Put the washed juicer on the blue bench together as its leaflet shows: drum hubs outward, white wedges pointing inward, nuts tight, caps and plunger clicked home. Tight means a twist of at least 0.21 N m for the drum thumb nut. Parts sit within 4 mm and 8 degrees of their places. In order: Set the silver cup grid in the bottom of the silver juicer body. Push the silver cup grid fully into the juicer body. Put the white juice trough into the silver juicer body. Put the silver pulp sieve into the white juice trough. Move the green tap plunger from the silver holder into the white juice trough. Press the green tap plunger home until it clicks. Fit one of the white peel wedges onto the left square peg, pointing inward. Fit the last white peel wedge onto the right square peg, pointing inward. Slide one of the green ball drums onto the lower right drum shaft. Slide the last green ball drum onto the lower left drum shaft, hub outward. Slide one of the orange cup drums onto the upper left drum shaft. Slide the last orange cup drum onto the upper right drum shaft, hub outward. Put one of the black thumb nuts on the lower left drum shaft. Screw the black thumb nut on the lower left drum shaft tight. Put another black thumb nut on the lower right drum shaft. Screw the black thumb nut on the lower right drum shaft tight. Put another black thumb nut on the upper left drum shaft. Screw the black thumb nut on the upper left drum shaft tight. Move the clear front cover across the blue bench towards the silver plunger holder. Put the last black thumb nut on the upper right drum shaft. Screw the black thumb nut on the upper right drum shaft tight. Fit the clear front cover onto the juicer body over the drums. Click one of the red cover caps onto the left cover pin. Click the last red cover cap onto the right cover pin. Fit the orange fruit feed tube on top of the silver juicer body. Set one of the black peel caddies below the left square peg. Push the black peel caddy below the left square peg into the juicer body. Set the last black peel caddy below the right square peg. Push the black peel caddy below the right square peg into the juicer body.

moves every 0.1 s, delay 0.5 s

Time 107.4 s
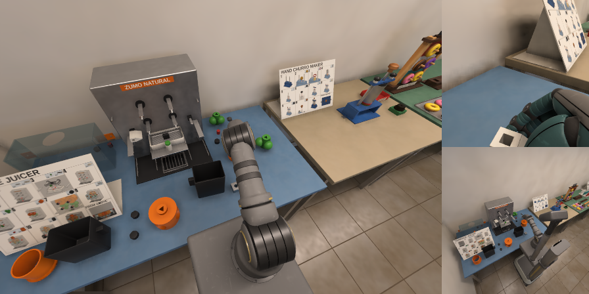C551 R526680433464575555585501553020t513523605i518555606m504556605e513597332

R467460457508523528500
R468465459508523528500
R468469461509523528500
R468473463509523528500
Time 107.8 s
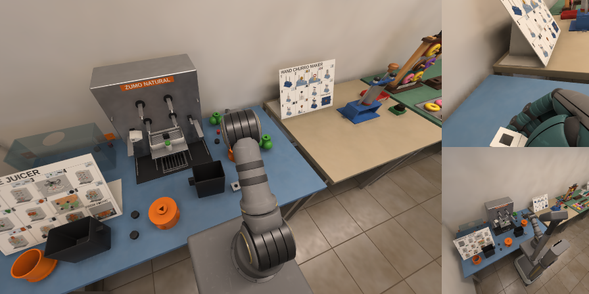C551 R518660421460561568591519537020t513523605i518555606m504556605e512577323

R467476465509523528500
R467480467508523528500
R467483469508523528500
R467487471508523528500
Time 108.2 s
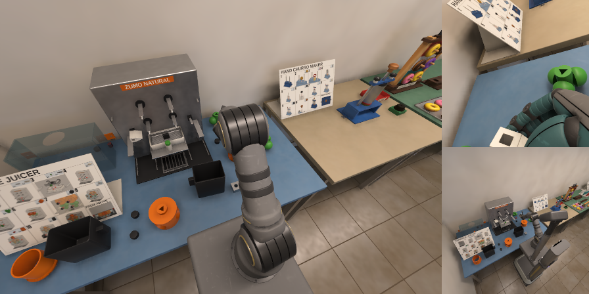C551 R507646408463542583588545516020t512523605i518555606m504556605e511563310

R467490474509523529500
R467494477509523528500
R468497480509523528500
R468502483508523528500
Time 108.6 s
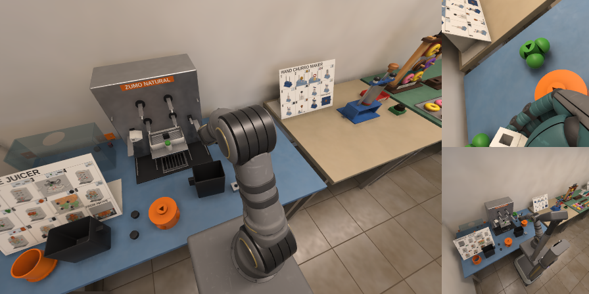C551 R497638397476523594572569501020t512523605i518555606m504556605e511557300

R468506486508523528500
R468512492508523528500
R468519499508521526500
R470527511506516520500
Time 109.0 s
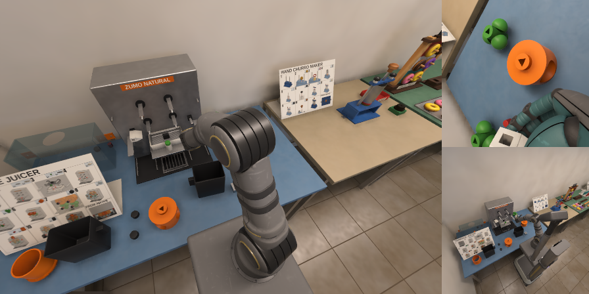C551 R487634388497508600545589494020t512523605i518555606m504556605e509556296

R475531521504509512500
R484524520
R493514512501501502500
R498505505
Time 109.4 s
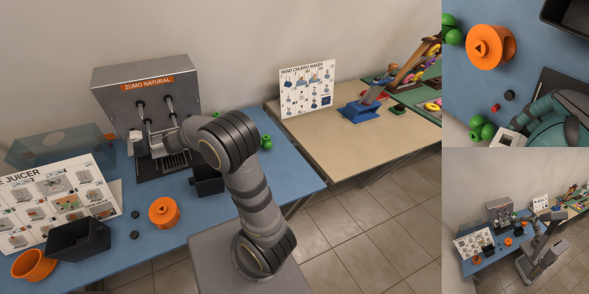C551 R477636384522502598514599495020t512523605i518555606m504556605e503558297

hold
hold
hold
hold
